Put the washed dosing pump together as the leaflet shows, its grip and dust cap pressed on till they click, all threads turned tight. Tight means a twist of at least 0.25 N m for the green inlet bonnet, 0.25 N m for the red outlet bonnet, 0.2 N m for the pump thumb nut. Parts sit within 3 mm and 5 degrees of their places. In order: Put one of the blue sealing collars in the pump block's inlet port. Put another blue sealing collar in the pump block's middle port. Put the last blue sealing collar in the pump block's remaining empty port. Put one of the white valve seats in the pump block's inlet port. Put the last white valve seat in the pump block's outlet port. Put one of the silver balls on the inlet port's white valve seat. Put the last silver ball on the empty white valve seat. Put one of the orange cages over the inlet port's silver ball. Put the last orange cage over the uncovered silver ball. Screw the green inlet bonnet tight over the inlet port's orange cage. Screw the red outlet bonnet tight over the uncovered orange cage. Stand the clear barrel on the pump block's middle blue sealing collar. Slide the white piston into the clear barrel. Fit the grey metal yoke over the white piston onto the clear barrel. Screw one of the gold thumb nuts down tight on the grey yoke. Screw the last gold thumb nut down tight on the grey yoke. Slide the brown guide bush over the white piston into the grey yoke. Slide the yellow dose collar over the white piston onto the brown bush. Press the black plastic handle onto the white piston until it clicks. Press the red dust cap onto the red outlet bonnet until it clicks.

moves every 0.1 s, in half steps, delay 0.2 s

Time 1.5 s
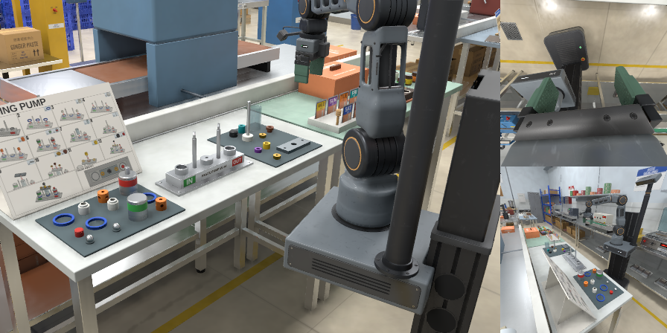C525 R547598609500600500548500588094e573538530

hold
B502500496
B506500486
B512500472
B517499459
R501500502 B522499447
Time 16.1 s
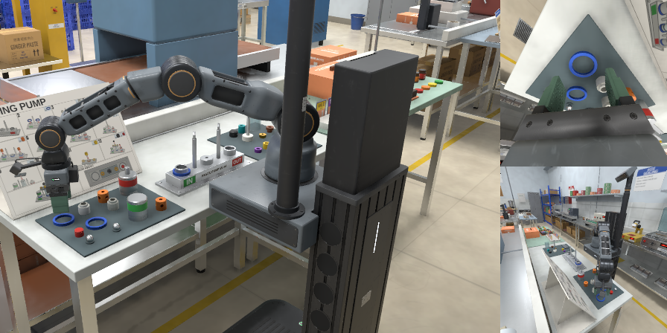C525 R385673545501600500476500597066e462591559

hold
hold
hold
R501516502
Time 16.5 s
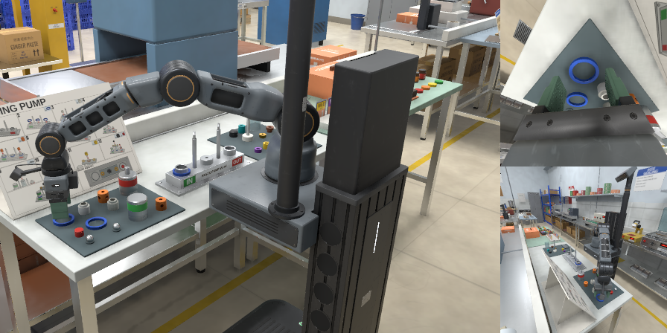C525 R385674545500600500476500597066e462591560

R501530502
R501536502
R501532502
R501520502
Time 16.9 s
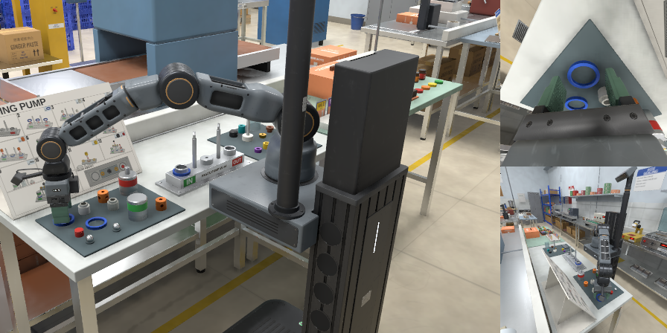C525 R385680545500600500476500597066e461594559

hold
hold
R500500500501500502482
hold
hold
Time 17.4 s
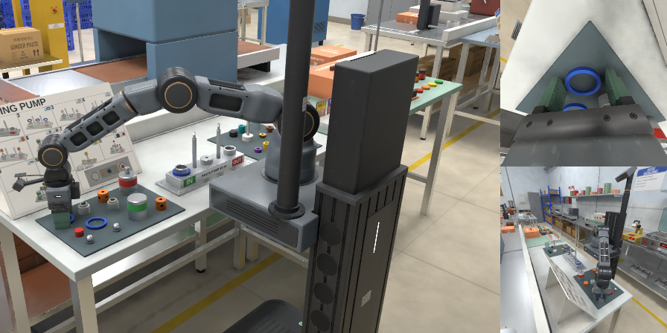C525 R385682545500600500476500597066e460595559

hold
hold
hold
hold
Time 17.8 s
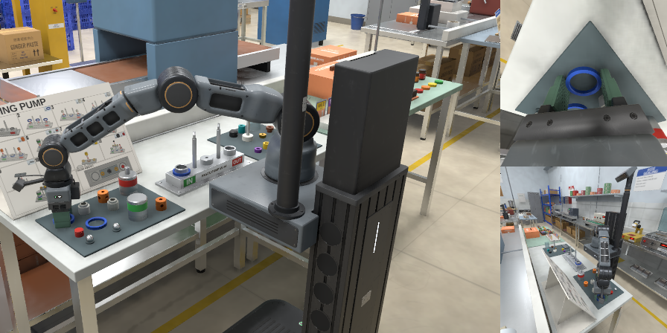C525 R385682545499600500476499597052e460595559

hold
R500480500
R500456500
R505422503
R512398511
R531388529500496497500
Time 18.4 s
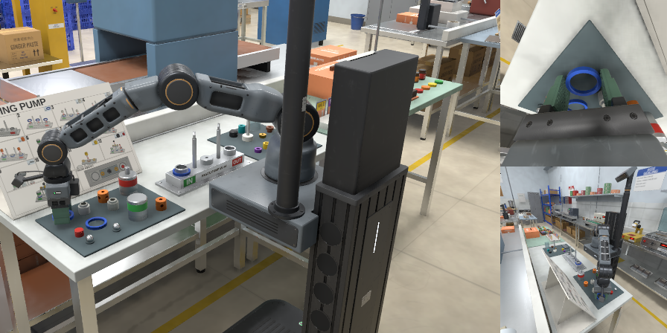C525 R386676545499600500476499597052e462589560

R551390546500492497500
R568396561500490500500
R577402569500490500500
R580408572500490497500
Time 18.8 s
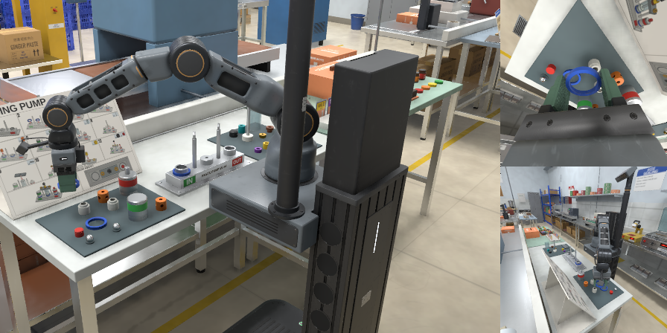C525 R396650554499600500472499596052e473567565

R582412575500492497500
R589434580502492499500
R594456583502492499500
R596480585
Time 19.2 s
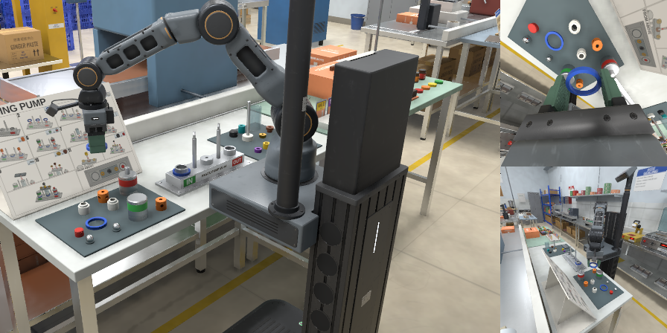C525 R414632571499600500466499594052e492550573

R597494589500498500500
R597500589
R598500588
R598500588502504499500
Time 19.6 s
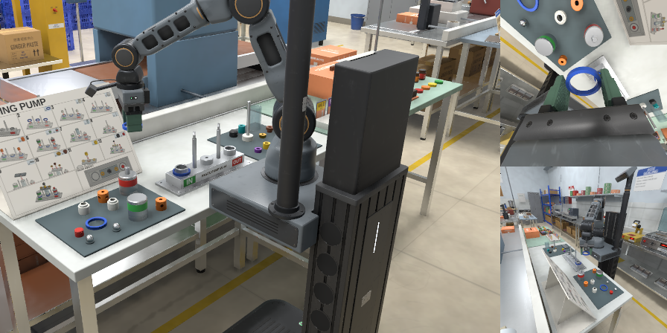C525 R431629587499600500463499593052e510541578

R597502589500506497500
R595502587500510497500
R595502587502512499500
R591508583502514499500
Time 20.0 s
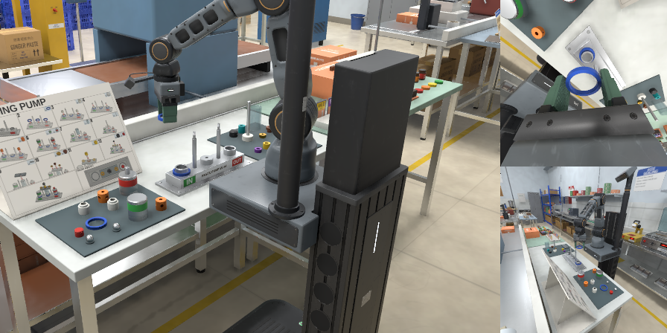C525 R452629606499600500466500594052e523538579

R582520575502514499500
R557546554502510499500
R534574532502506499500
R516594516
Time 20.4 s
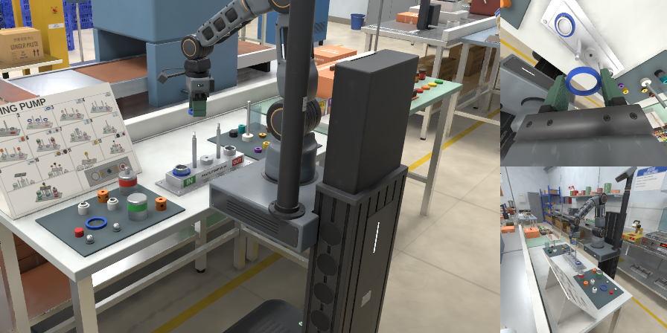C525 R471632622499600500476499597052e528538580

R505604506
R501604502
R500594500
R500570500
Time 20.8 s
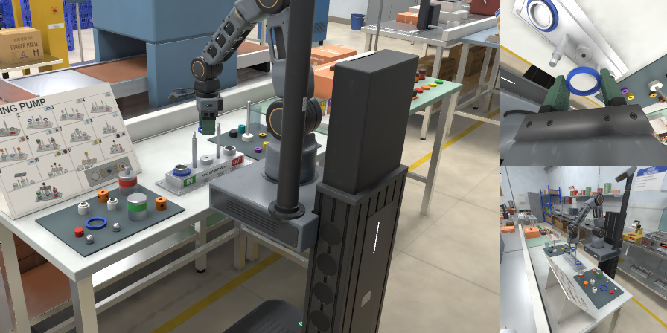C525 R473653625500600501477499597052e516541590

R500542500
R500520500
R500506500
hold
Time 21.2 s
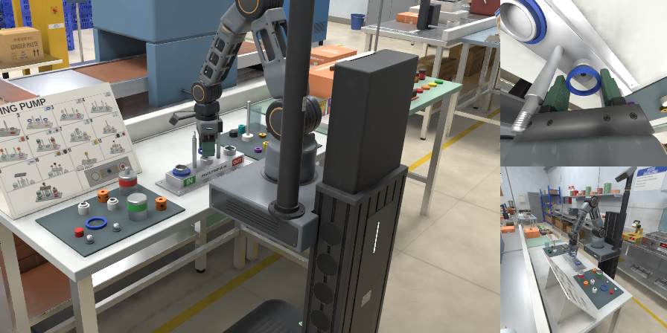C525 R473666625500600501477499597052e508545596

hold
hold
R500504500
R500510500
R500512500
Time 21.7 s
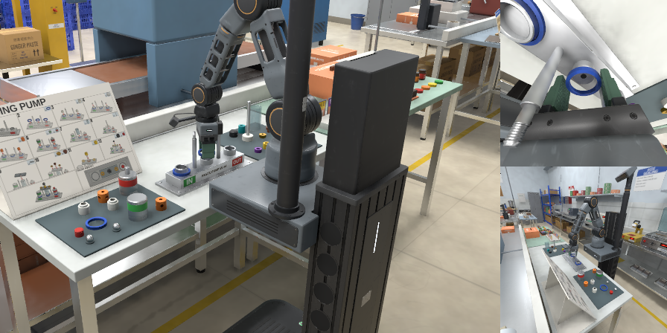C525 R473667625500600501477499597052e508545596

R498512501
R500516500
R500522500
R500524500
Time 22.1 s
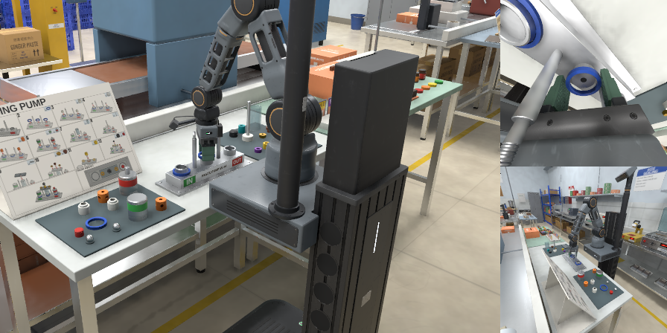C525 R473670625500600501477499597052e506547598

R500524500
R500514500
hold
hold
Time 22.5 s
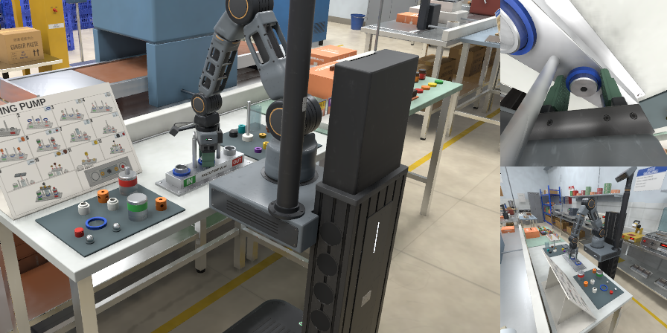C525 R473674625500600501477499597052e503549600

hold
R500502500500500500510
R500502500500500500509
hold
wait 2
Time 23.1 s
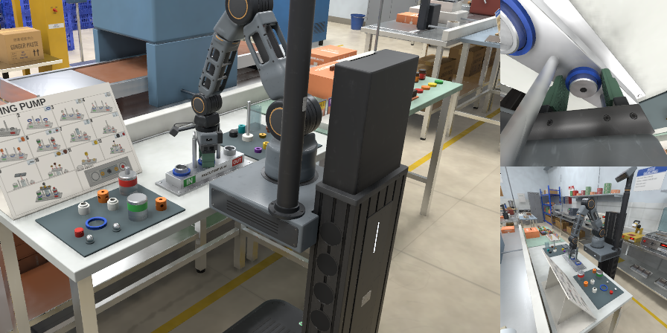C525 R473674626500600500477500597062e503549601

hold
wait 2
R500484500
R500462500
R500430500
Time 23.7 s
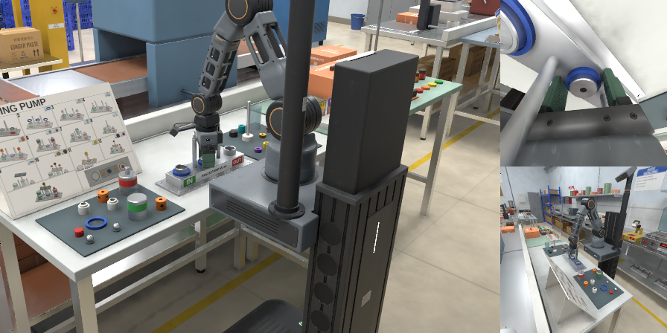C525 R473673626500600500477500597061e504548600

R500406500
R500392500
R502392499500500500505
R496390495
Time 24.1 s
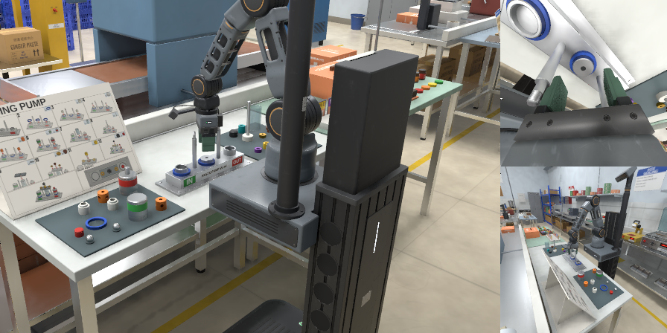C525 R473652625500600501477499597061e516541590

R489396486500498500500
R472418466499492498500
R454444444499488498500
R436474423500484500500
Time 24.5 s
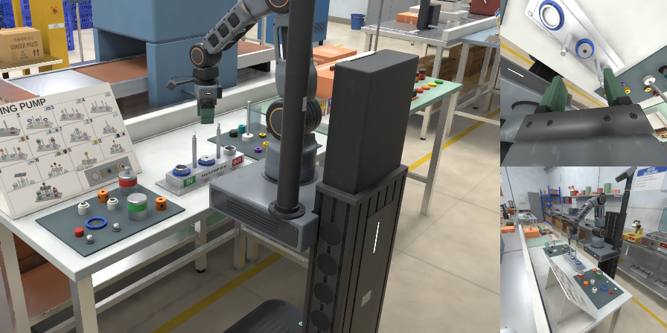C525 R471633622499600501475499597066e528538579

R425492409498482501500
R424500405497482500500
R421502404499484498500
R420502400500486500500
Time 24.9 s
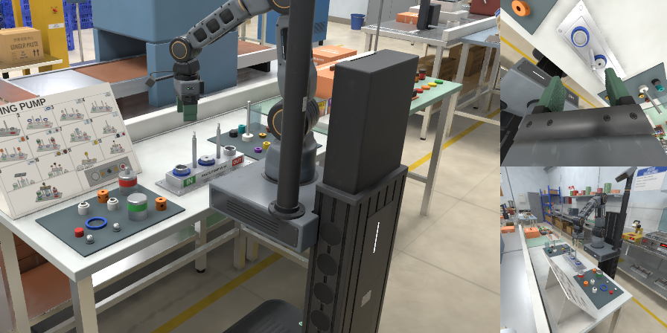C525 R454629601500600501462499592066e525538578

R421504402498488501500
R423518403498490501500
R421538404498494501500
R424560407498496501500
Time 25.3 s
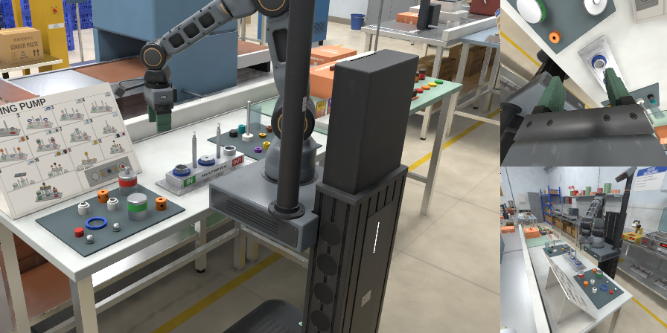C525 R438632580500600501454499589066e514540576

R429576414
R434584417
R433588415
R434588417498502501500
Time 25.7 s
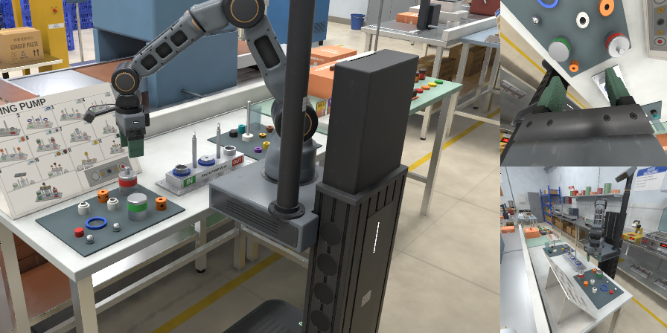C525 R424645564500600501453499588066e494549570

R435590421498504501500
R443592431
R454588442498504501500
R472568463
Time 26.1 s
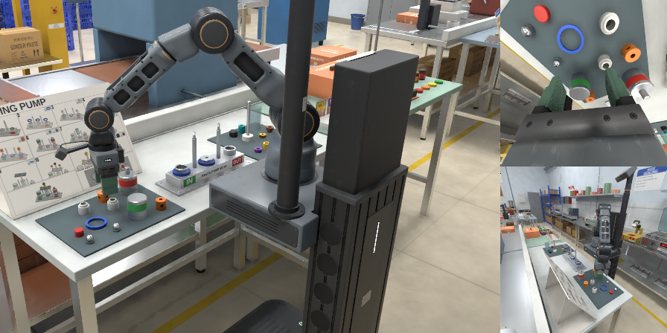C525 R411664547500600501455500589066e477564561

R486546483
R496522495
hold
hold
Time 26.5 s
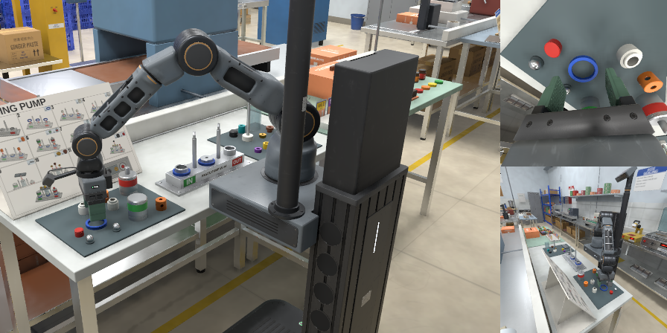C525 R407674542500600500456500590066e472572558

hold
hold
R500516500
R502530499
R502538499
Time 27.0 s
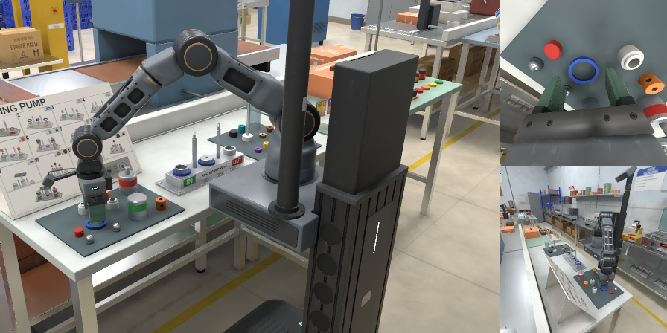C525 R407677542500600500456500590066e471573558

R500532500
R501520502
hold
hold
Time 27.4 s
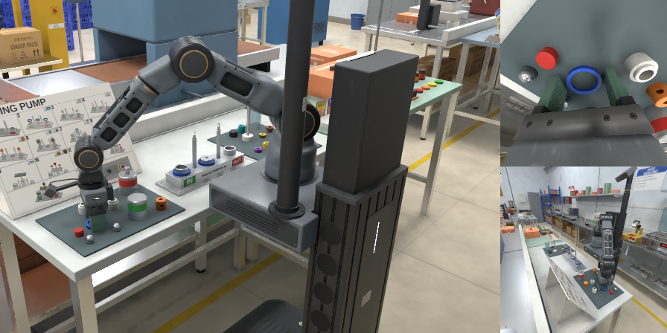C525 R407682542500600500456500590066e469576557

R500500500502500499482
hold
R500500500500500500500
hold
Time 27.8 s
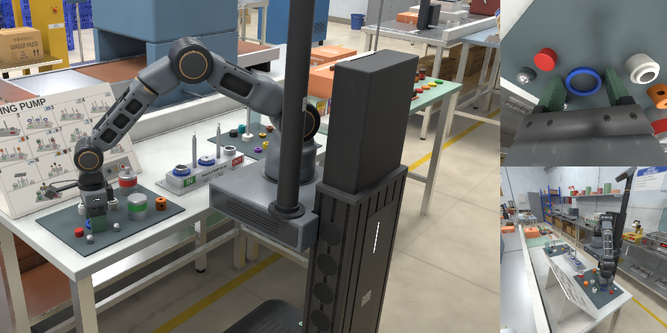C525 R407682542500600501456500590066e469577557

hold
hold
hold
hold
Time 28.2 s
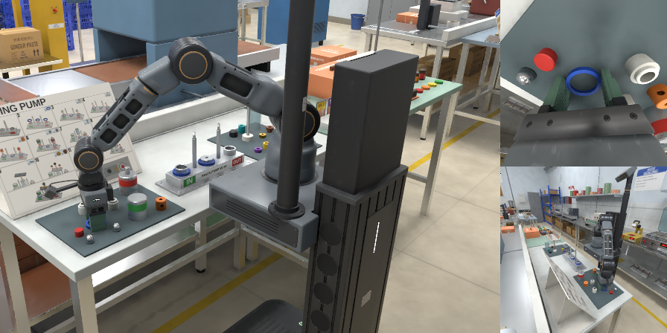C525 R407682542500600500456500590053e469576557

R500500500500500500495
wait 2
R500480500
R501458502
R506426508
R515402519500498500500
R533390540500496500500
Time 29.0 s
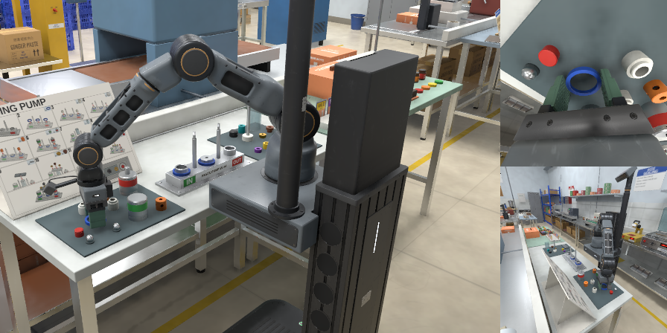C525 R408674542500600500456500590053e472571558

R550392560500494500500
R560398573500494500500
R565404579500494497500
R567408582
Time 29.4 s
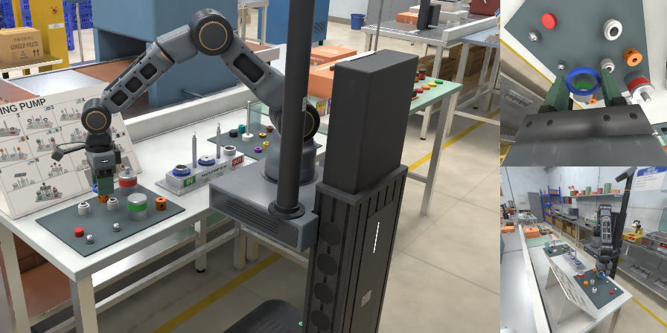C525 R415653552499600500453499588053e487554566

R570412585502496499500
R575430588502498499500
R578448594
R581474599502504499500
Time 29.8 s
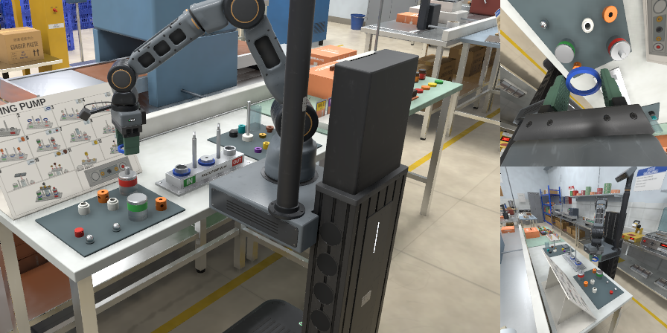C525 R430634570499600500451499587053e507542574

R581492599502506499500
R581500599502508499500
R580500600502510499500
R581500602502512499500
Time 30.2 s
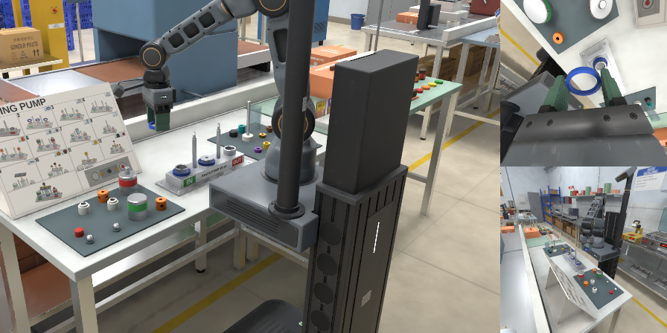C525 R447629591499600500453499588053e522538577

R581500599502516499500
R581502599502518499500
R583502600502518499500
R581500602502518499500
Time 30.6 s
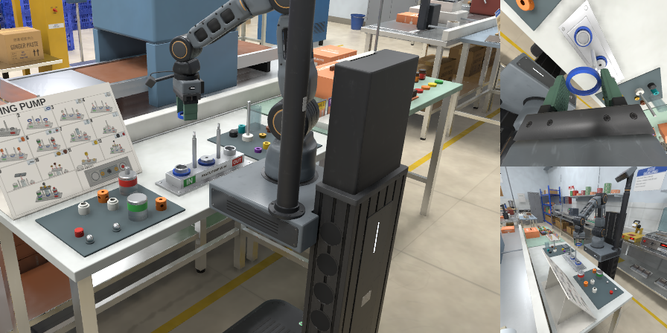C525 R465629612499600500463499593053e530537577

R580500600502518499500
R576510593502518499500
R567522582502514499500
R546548558502510499500
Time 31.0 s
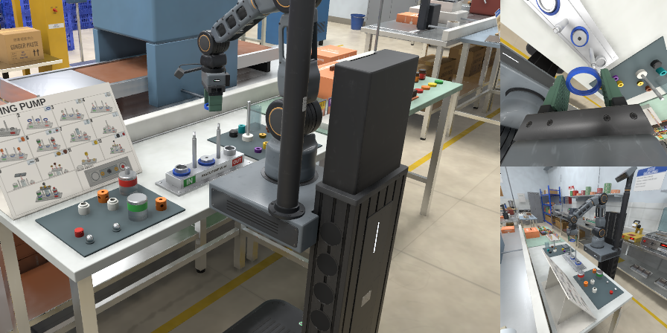C525 R482629634499600501475499597053e531537579

R526576535
R511596517
R504600507500502500500
R501600502
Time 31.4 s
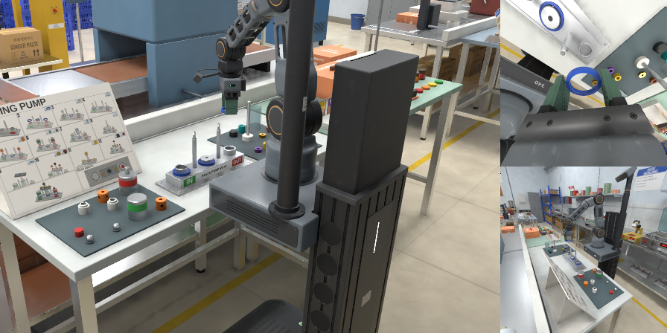C525 R491642644500600501481499598053e525539590

R500592500500500500500
R499570498
R499544498
R500520500
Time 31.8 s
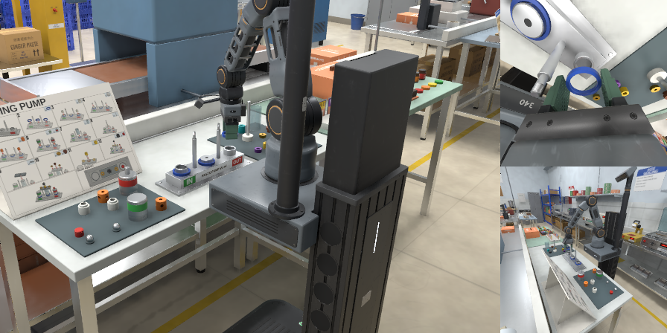C525 R491662645500600500482500598053e517545603

hold
hold
hold
hold
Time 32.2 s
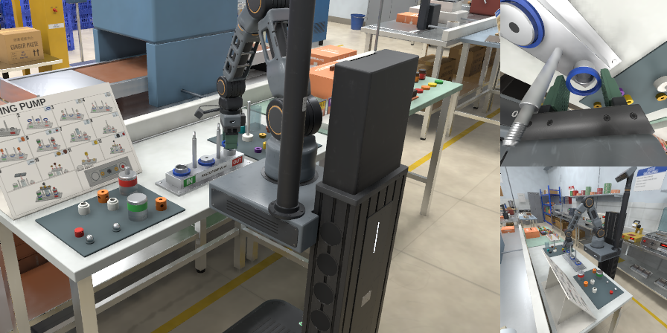C525 R491666645500600501482499598053e516546605

R498504501
R500510503
R501512502
R500512500
R500516500
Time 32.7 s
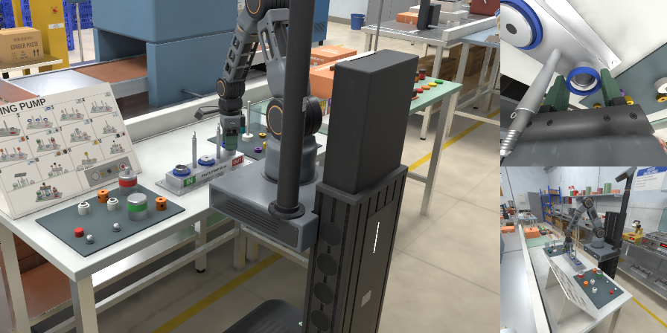C525 R491668645500600500482500598053e515547606

R500522500
R500524500
R500522500
R500514500
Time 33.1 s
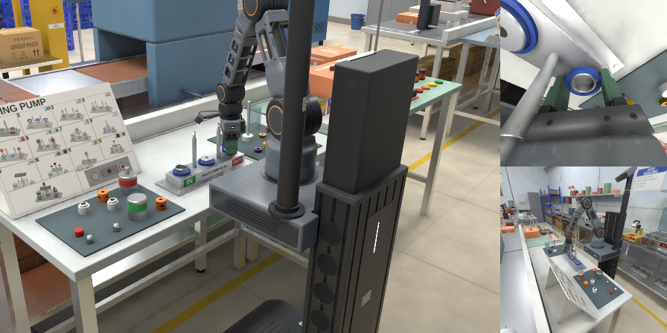C525 R491672645500600501482500598053e513549609

R500506500
hold
hold
R500500500500500500510
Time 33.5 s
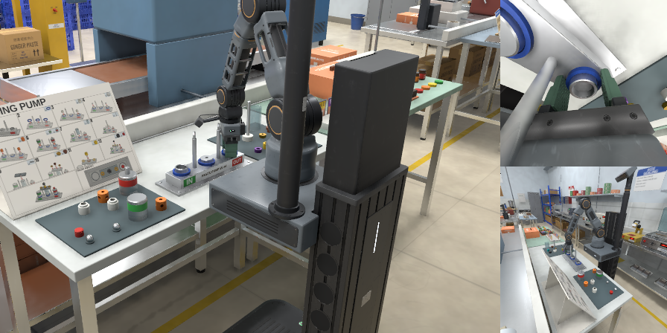C525 R491674645500600501482499598053e512550611

R500500500500500500508
hold
hold
hold
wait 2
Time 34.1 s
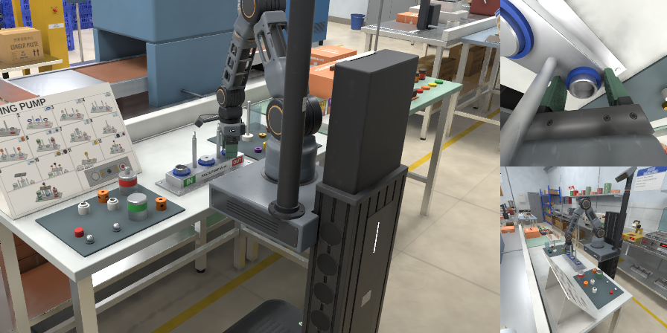C525 R491674645500600501482499598061e512550610

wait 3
R500480500
R500456500
R502424499
R500400500
